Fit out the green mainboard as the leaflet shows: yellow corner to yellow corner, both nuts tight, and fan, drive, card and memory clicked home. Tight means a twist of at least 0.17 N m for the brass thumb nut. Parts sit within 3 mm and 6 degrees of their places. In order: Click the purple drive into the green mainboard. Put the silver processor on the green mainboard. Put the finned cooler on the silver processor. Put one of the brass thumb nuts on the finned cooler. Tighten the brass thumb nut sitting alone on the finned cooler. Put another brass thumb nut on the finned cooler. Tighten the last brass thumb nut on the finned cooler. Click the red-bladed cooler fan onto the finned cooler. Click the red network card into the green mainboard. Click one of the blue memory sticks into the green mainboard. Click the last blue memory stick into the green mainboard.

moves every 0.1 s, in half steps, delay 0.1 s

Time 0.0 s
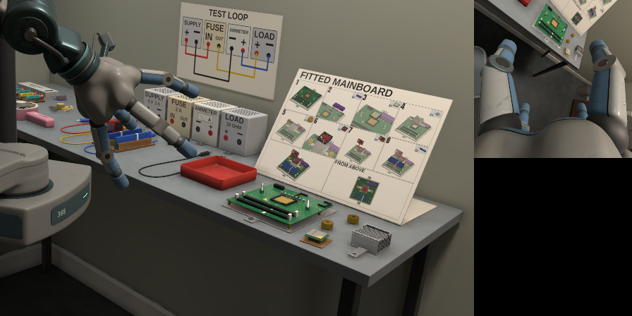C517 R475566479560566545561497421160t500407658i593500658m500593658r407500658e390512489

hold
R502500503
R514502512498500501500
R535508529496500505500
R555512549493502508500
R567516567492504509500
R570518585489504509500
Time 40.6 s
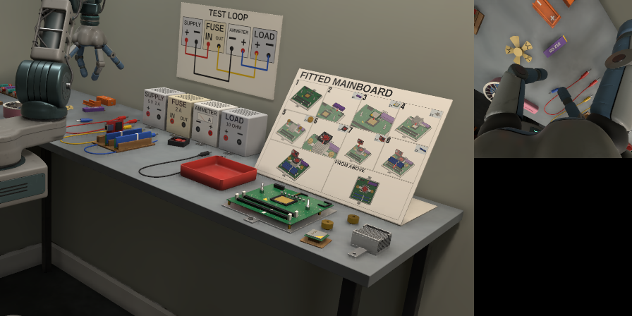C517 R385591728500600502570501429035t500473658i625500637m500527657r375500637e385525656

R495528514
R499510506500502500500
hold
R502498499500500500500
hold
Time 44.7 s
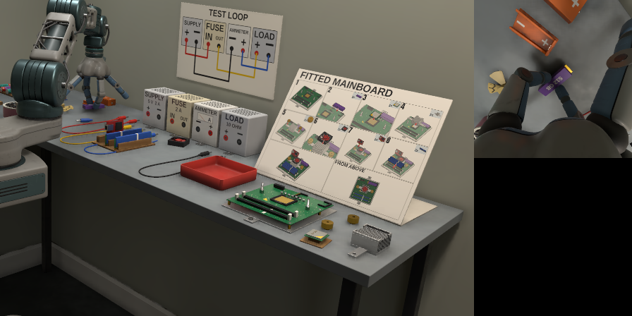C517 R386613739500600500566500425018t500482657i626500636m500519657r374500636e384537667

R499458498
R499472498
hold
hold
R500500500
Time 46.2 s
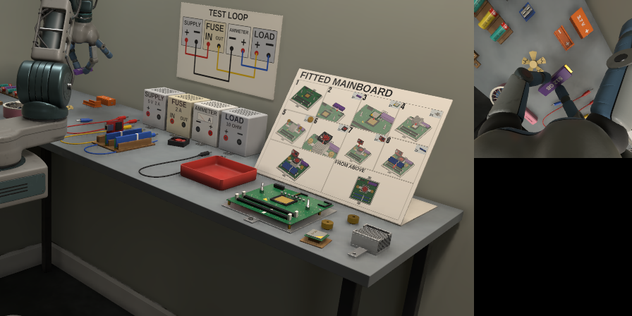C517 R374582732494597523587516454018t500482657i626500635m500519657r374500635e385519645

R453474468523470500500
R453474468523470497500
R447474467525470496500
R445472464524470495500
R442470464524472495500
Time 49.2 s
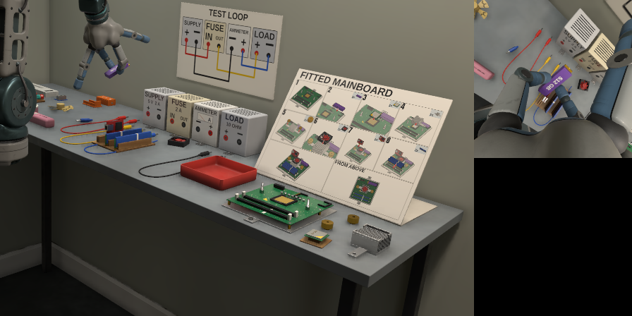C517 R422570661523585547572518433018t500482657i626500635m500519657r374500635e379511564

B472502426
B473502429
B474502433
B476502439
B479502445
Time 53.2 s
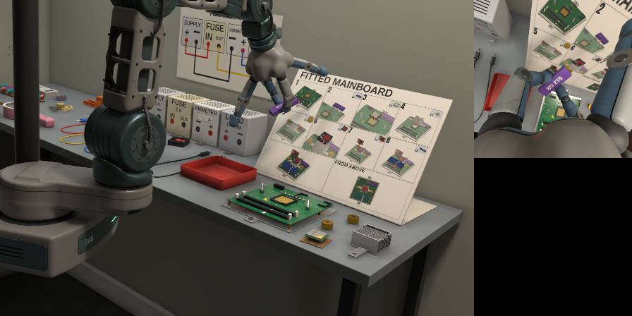C517 R530570599536585539550518415018t500482657i626500635m500519657r374500635e462511518

B510500568
R498500501 B511500574
B511500578
B512500581
B512500581
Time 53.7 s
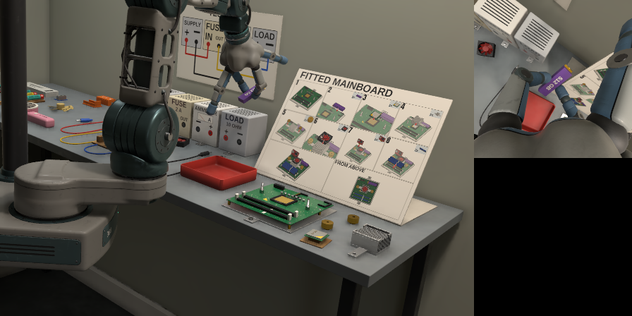C517 R509570631524585547571518432018t500482657i626500635m500519657r374500635e465511534

B512500581
B511500578
B511500574
B510500567
B509500560
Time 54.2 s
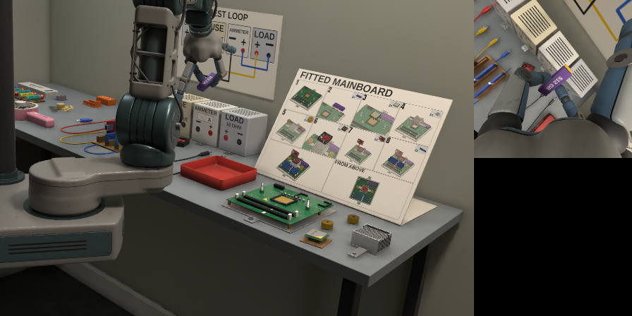C517 R480570656510585551587518454018t500482657i626500635m500519657r374500635e464511551

B507500551
R502498499 B506500541
B505500530
R503500498 B503500518
B501500507
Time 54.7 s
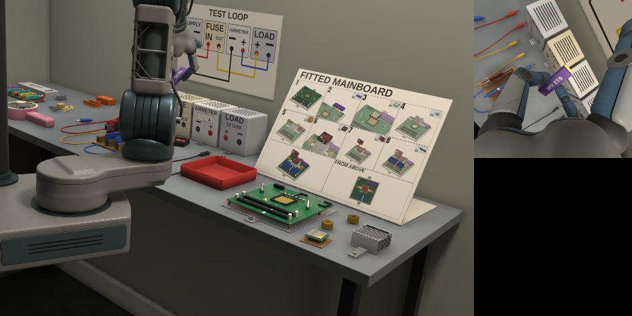C517 R462570665503585552593518467018t500482657i626500635m500519657r374500635e461511558

R502500499
hold
hold
hold
hold
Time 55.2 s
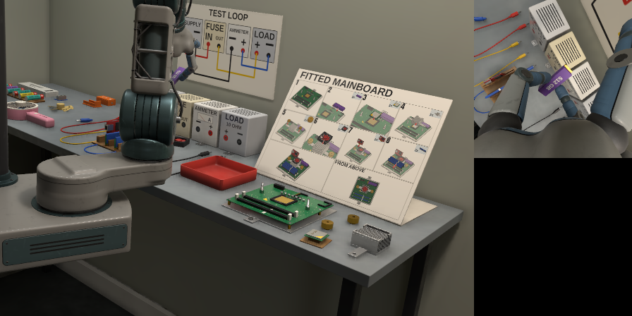C517 R462570665503585552593518467018t500482657i626500635m500519657r374500635e461511558

hold
hold
R519502478500496497500
R540502454502492496500
R560502431504488492500
R572504420503484488500
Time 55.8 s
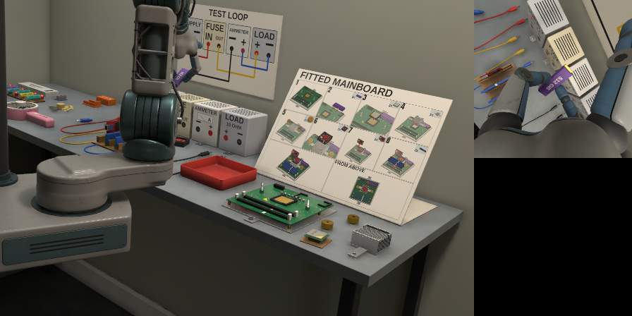C517 R468570659503584554594516470018t500482657i626500635m500519657r374500635e464510549

R579508412502482483500
R585508407503480480500
R584506406502476476500
R584506406499476473500
R584506406497476467500
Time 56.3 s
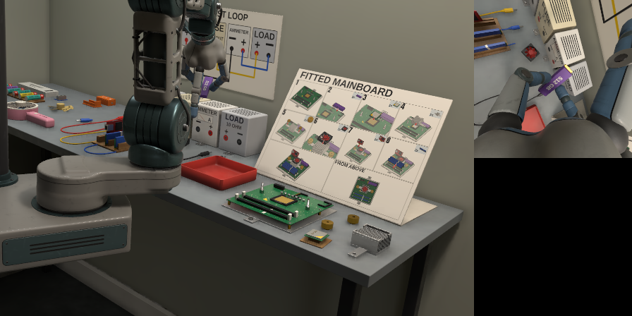C517 R492572632508582557600496491018t500482657i626500635m500519657r374500635e464511527

R584508406495476464500
R582508407491476459500
R582508407487478457500
R582506407484478457500
R582506407481478459500e484502462
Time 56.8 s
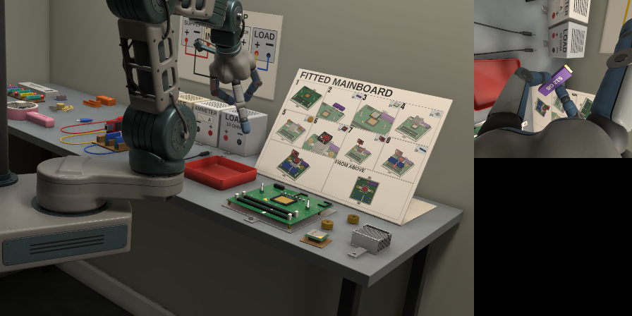C517 R512574610524580555592464512018t500482657i626500635m500519657r374500635e458513512

R583506408476476463500
R583506408471476469500
R585506410460476480500
R586506412451476495500
R586510412446476509500
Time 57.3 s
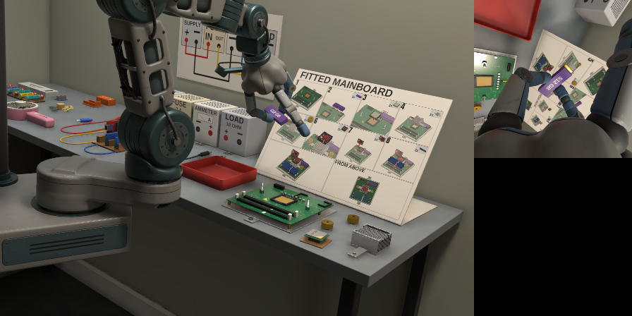C517 R535576585534585540574449544018t500482657i626500635m500519657r374500635e461511513

R586518414446474521500
R579540422452476529500
R570564434460478533500
R546578458470482530500
R523582480480486523500
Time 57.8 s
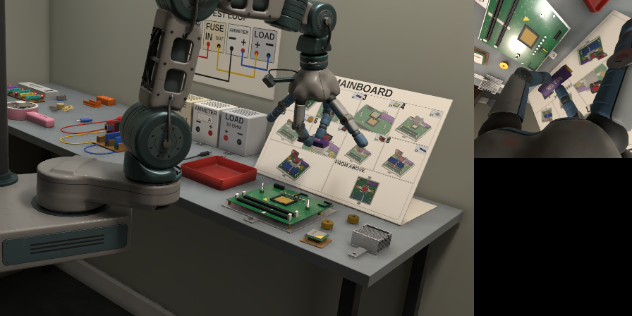C517 R554586563508599507567490574018t500482657i626500635m500519657r374500635e487513528

R508574497489492511500
R501560502
R498544501
R498532501
R498518501
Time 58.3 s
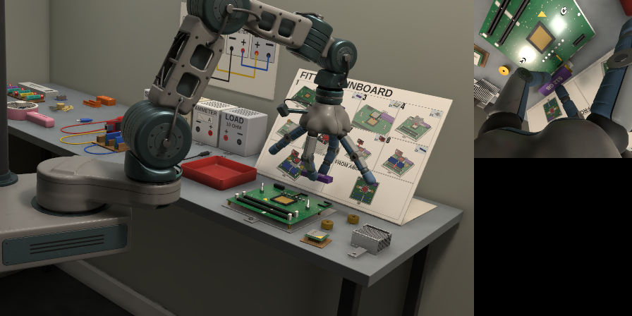C517 R556603562500600500563500578018t500482657i626500635m500519657r374500635e494516532

hold
hold
hold
R500500493
R499500483501500502500
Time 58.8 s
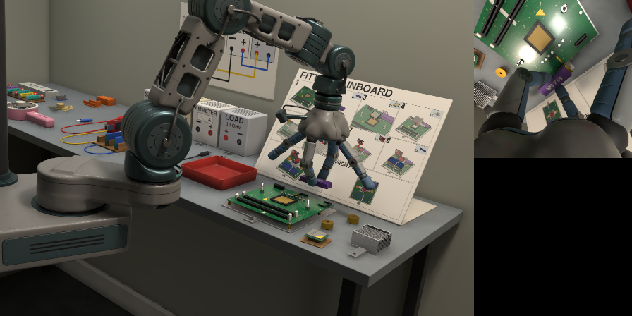C517 R555604562500600500563500578018t500482657i626500635m500519657r374500635e494516532

R497500477
R499502478
R500510487
R499518496
R500522500
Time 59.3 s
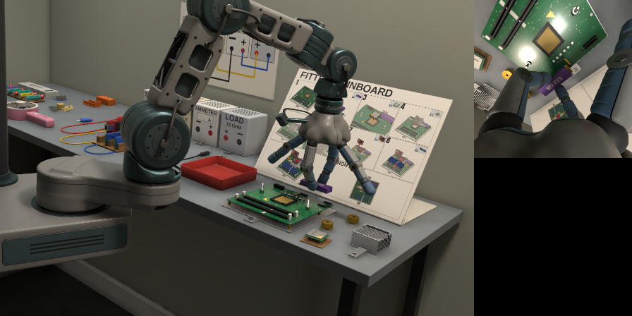C517 R555607558500600500563500577018t500482657i626500635m500519657r374500635e494516529

R500520500
R500520500
R500520500
R500514500
hold
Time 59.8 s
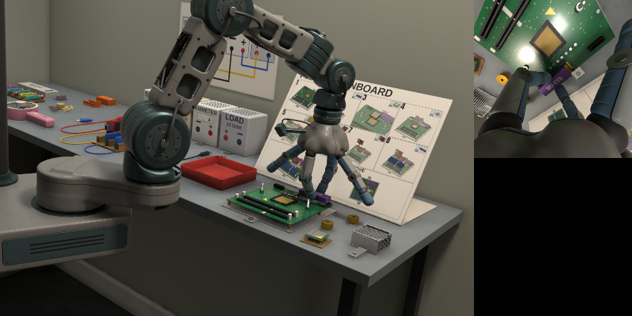C517 R555612558500600500563500577018t500482657i626500635m500519657r374500635e496517530

hold
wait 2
R502500499
R502504499
R500506500
R500506500
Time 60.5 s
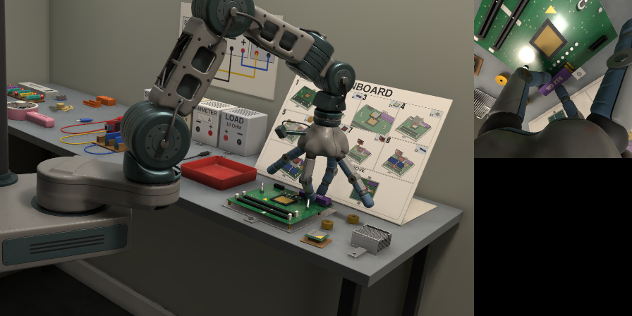C517 R555612557500600500563500577018t500482657i626500635m500519657r374500635e496517530

R500506500
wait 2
R498506501
R496506501
R493504500
R493504500
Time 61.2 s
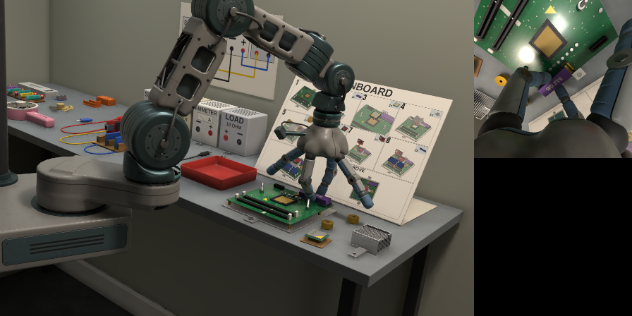C517 R555612557500600500563500577018t500482657i626500635m500519657r374500635e495517530

R494504499
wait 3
Rt500501500m500497499
R500498500t500499500m500501500
R500490500t500498500m500502500
R500482500t500497500m500503500
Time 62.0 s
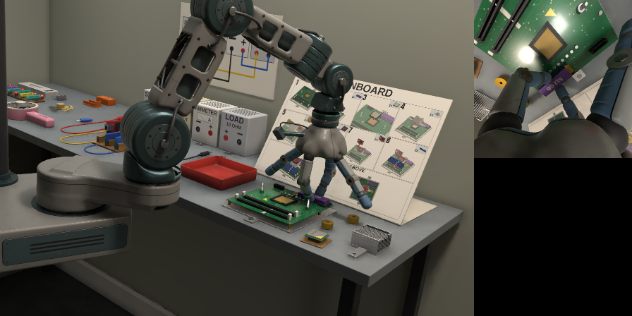C517 R555612557499600500563500577021t500482657i626500635m500522657r374500635e495517530

R498478504
R496482505t500497500i499500501m500501500r501500501
R498490504
Rt500498500i498500502r502500502
hold
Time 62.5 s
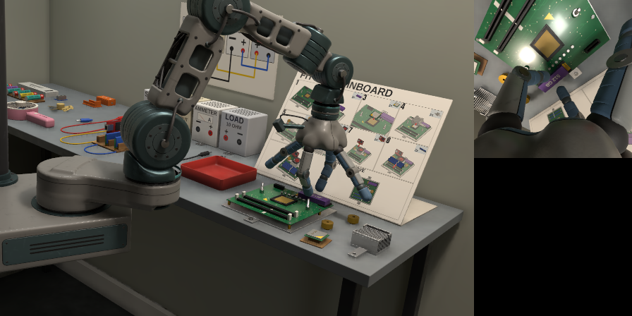C517 R554608558500600500563500577026t500478657i626500636m500523657r374500636e494516530

hold
Rt500505500i499500501m500495500r501500501
Rt500505500
hold
Rt500505500m500495500
Rt500505500m500495500
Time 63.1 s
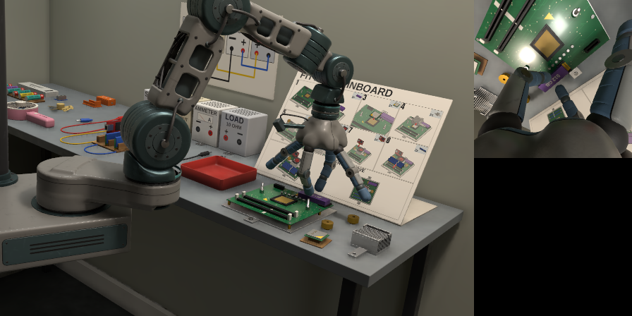C517 R554608558500600500563500577017t500482657i624500638m500519657r376500638e494516530

Rt500505500m500495500
Rt500505500m500495500
Rt500505500m500495500
Rt500505500m500495500
Rt500505500m500495500
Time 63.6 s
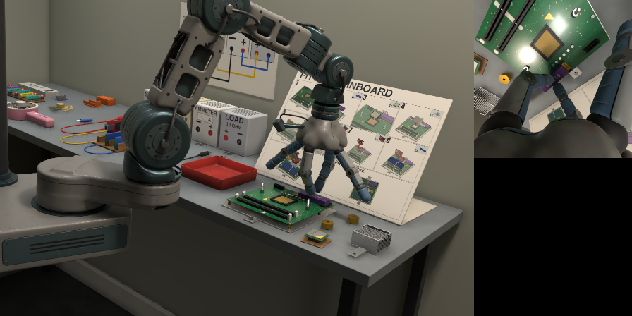C517 R554608558500600500563500577003t500490658i624500638m500512658r376500638e494516530

R500504500t500504500m500495500
R501510502t500504498i499500501m500494497r501500501
R501518502t500515491i495500504m500478486r505500504
R500522500t500511494i493500506m500484491r507500506
R499528498t500520487m500471479
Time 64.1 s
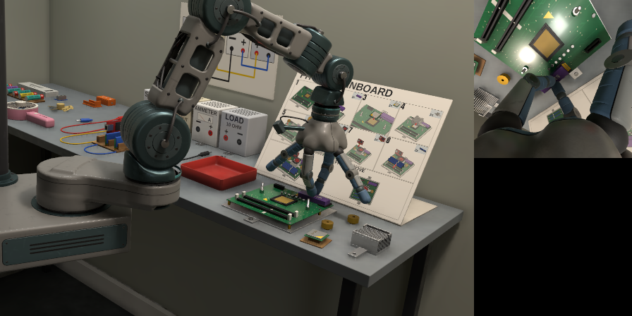C517 R554610558500600501563500577000t500494657i622500640m500508657r378500640e494516530

R499534498t500530477i493500505m500458462r507500505
R499538498498500501500t500531475i493500505m500456458r507500505
Ri493500505m500456459r507500505
R498532497i493500505r507500505
R498522497i493500505r507500505
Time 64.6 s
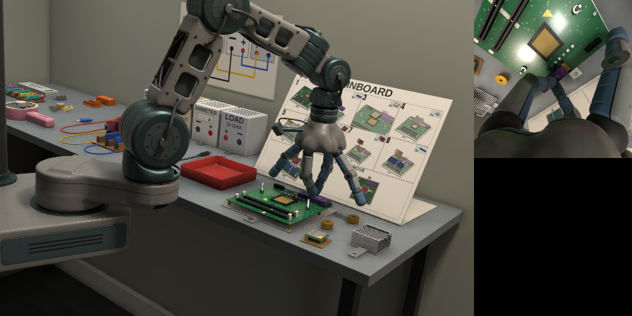C517 R554610559502600501563498578000t500495656i612500647m500507656r388500647e494516530

R498514497i493500504r507500504
R498504497i493500504r507500504
R498500497i492500504r508500504
Ri493500504r507500504
Ri494500503r506500503
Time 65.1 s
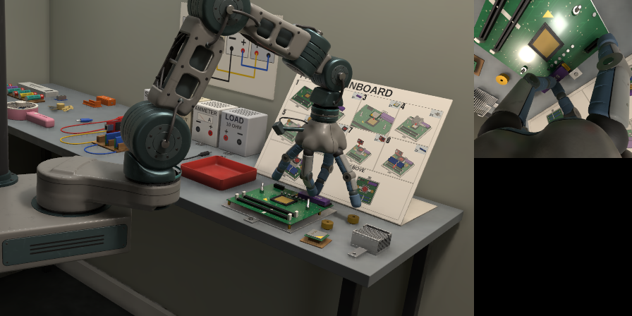C517 R554610558500600500563499578000t500495656i602500653m500507657r398500653e494516530

hold
hold
R500476500
R500452497500498500500
R496434485500494500500t500525481i493500503m500462467r507500503e477492477
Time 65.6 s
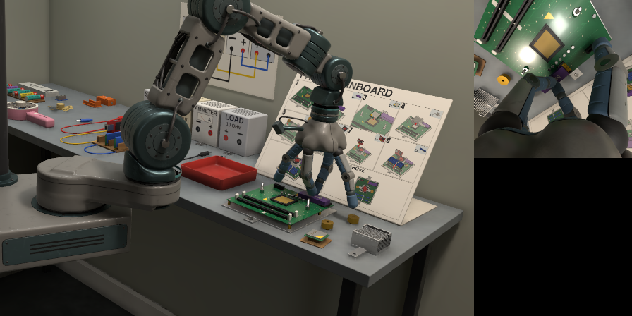C517 R554607558500600500563500578000t500495656i597500656m500507657r403500656e492515529

R491434469500490500500t500520486i492500503m500469475r508500503
R489448456500482500500t500514490i492500503m500477483r508500503
R485466451500474500500t500508494i492500503m500485490r508500503
R483478445500472500500t500502498i492500503m500495496r508500503
R483482445500476500500t500499500i503500499m500499499r497500499
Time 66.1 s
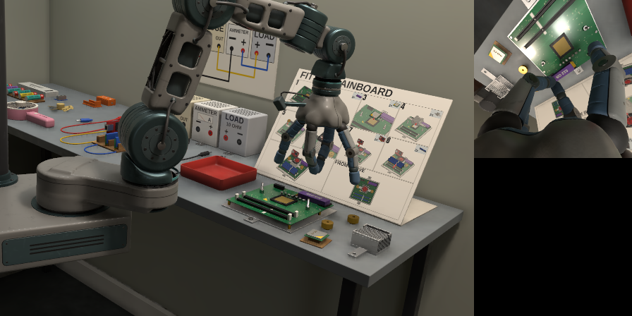C517 R551594548501600500550499587000t500494656i588500659m500507656r412500659e485513521

R489490466498484501500i513500495m500500499r487500495
R497496490i519500492r481500492
R502500499i517500492r483500492
Ri512500493r488500493
Ri508500495r492500495
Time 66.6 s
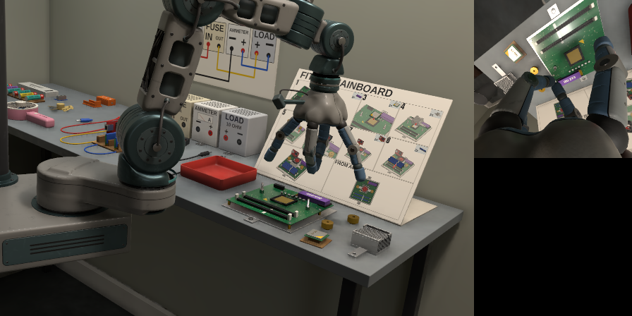C517 R550592542500600500541500591000t500492656i604500653m500509656r396500653e483512518

Rt500488505i507500496m500511505r493500496
Rt500462510i509500494m500540510r491500494
Rt500434507i511500492m500567507r489500492
Rt500428498i512500490m500565501r488500490
Rt500450493m500556492
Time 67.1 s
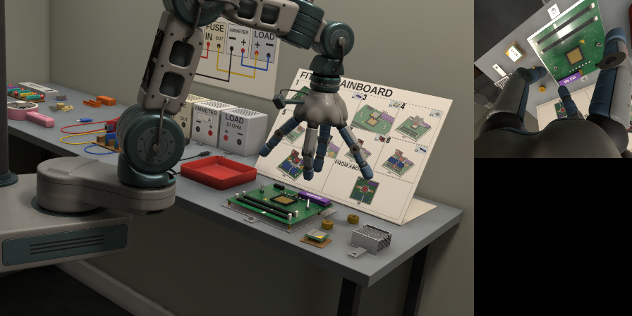C517 R550592542500600500542500591088t500445667i616500644m500552667r384500644e483512518

Rt500475493i506500495m500531492r494500495
Rt500490495m500517494
Rm500506497
R499496498t500504499m500496499
R499474488500494500500t500511499m500488499
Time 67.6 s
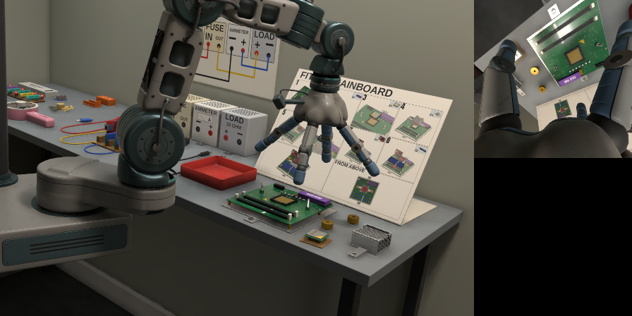C517 R550592542500600500542500591160t500406657i624500638m500594658r376500638e483512518

R501454474500484500500t500511500
R502460463501468502500t500511499m500490499
R503480458501452502500t500512500m500489500
R503492458500444500500t500512500m500488500
R499496463500442500500t500512500m500488500
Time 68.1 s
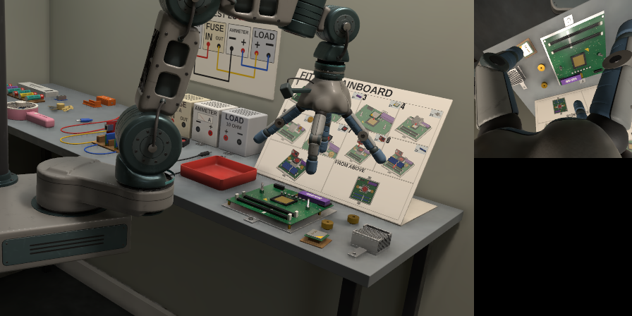C517 R550584534500600501515500599134t500424657i624500638m500578658r376500638e481512513

R499500466500444500500t500512500m500489500
R502502466500444500500t500512500m500489500
R502502466499442498500t500512500m500488500
R501504469499442498500t500512500m500489500
R500510470500444500500t500512500m500488500
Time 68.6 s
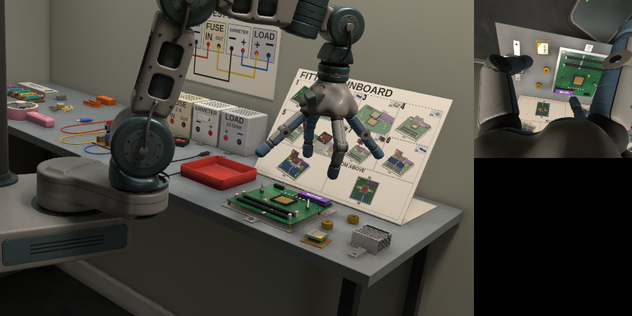C517 R550584524500600500458500591096t500444657i624500638m500559658r376500638e480512509

R501514469500444500500t500512495m500488500
R501520472500442500500t500512486m500488497
R499526476500442500500t500511479m500488487
R501538482500444500500t500510478m500488480
R500550487500448500500t500504488m500488473
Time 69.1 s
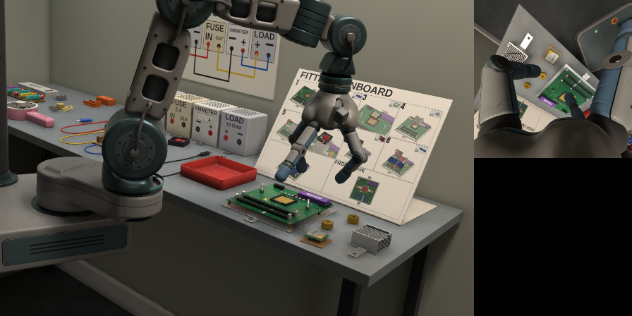C517 R550589517500600500421499562062t500462641i624500638m500543652r376500638e480513505

R501556494500466500500t500503491m500496488
R499554498m500496488
R498532501t500505496i498500502m500495500r502500502
R498510501t500501499i499500500m500498494r501500500
Rt500504497i498500502m500495497r502500502
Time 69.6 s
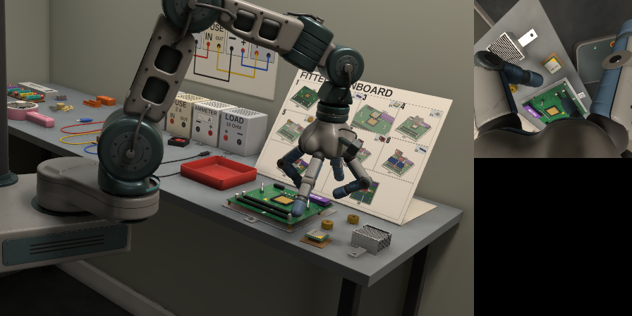C517 R550601516499600500410499545045t500468629i623500639m500532632r377500639e483514505

R500500500t500498500i501500499m500501496r499500499
R502504499
R504526489
R507550480
R507564482
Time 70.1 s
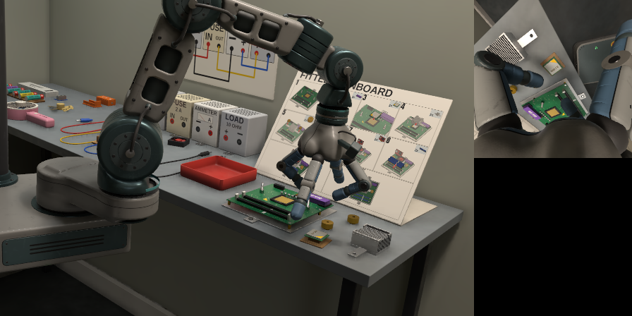C517 R551605515499600500411499545047t500467628i624500638m500533628r376500638e485515504

R502564493
R499554498
R499544498
R500534500
R500528500
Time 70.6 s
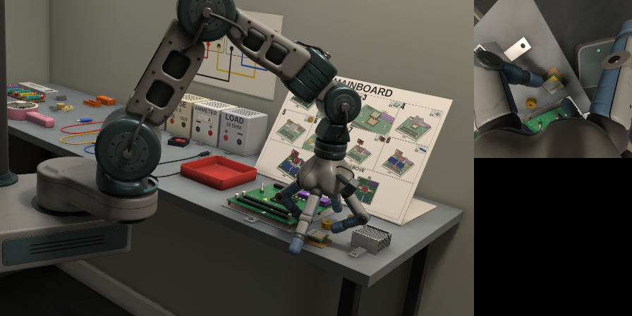C517 R551619513499600500411499545047t500466628i624500638m500533628r376500638e490518504

R500516500
hold
hold
R500500503499498498500t500505499m500496500
R500500503499496498500
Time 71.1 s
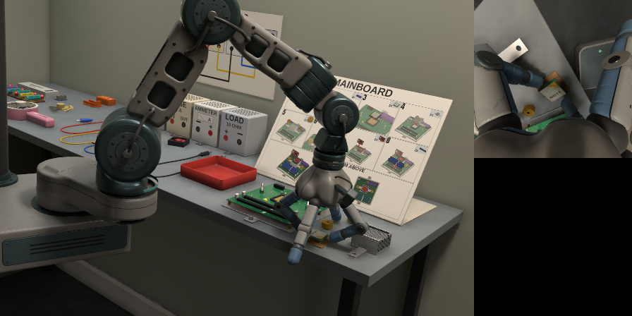C517 R551622513500600500410500544046t500467628i624500638m500533628r376500638e491518505

Rt500505499m500495499
Rt500505500m500495500
Rt500505500m500495500
Rt500505500m500495500
Rt500505500m500495500
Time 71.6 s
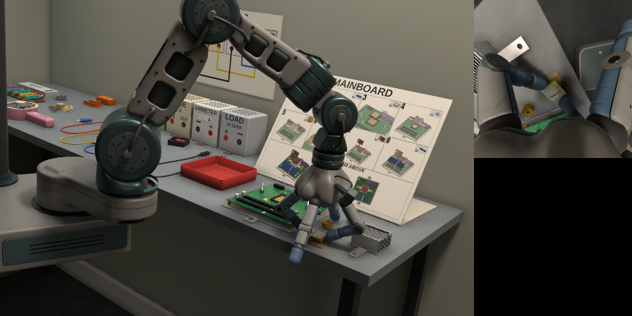C517 R551622513500600500410500543032t500475628i624500638m500526628r376500638e491518505

Rt500505500m500495500
R500496500t500500499m500499499
R500474500499500498500t500502498i498500502m500497498r503500502
R500446500500504497500i495500505m500496497r505500505e469488489
R498416501504516489500t500503499i493500506r507500506
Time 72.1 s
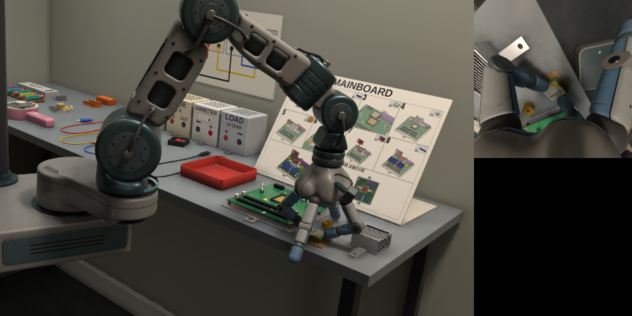C517 R551618513501600499410501543027t500478627i624500639m500523628r377500639e488517504

R497396500507530482500i493500506r507500505
R496386501511544474500r507500505
R495388504515552471500i495500504r507500505
R491396517521554471500i497500502r506500504
R485410537525554476500r506500504
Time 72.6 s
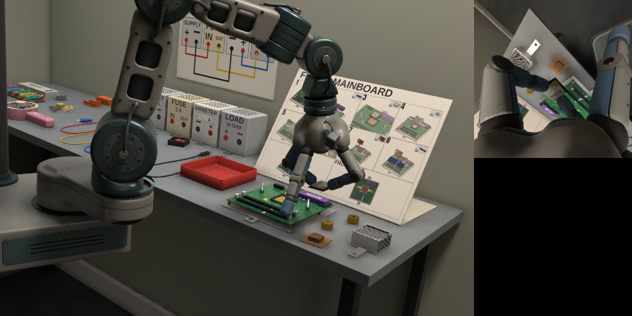C517 R551590514523597505432512573026t500478628i615500646m500523628r387500647e464510499

R479434559529554482500i499500501r505500503
R473458576534554489500i496500502
R471480588534554502500
R471494593529554515500i498500501
R473508593522554526500i496500503r501500501
